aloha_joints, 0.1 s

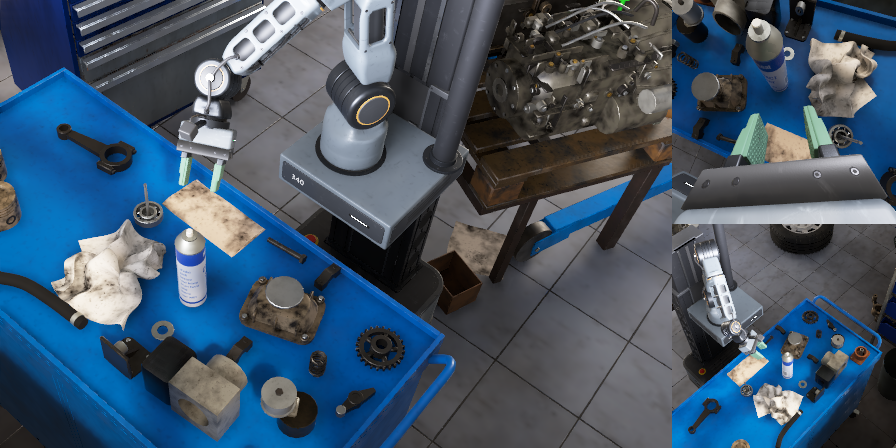R joints 25 -2 131 -121 -38 -100, 451 -73 197, 59 31 -75, 50 -87 4, 47. Torso joints 456. Camera 1146 648 1308, -55 -33 -77, -62 78 11
[0.438, -0.030, 2.292, -2.117, -0.666, -1.744, 0.50, 0.456]

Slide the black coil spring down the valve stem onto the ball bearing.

[0.286, -0.061, 2.359, -2.095, -0.605, -1.729, 0.50, 0.456]
